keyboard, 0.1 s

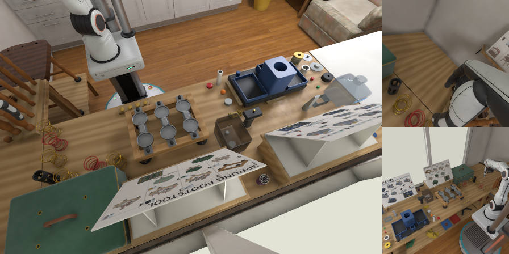R -690 534 301, -2 100 0, -84 -2 -55, 51, tips 22 16 177, 21 116 178, 9 62 106, -14 58 93, -30 55 85. Base. Camera 798, -2 89 46, 100 2 0

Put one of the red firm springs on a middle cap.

> d5 f23 w2 x1
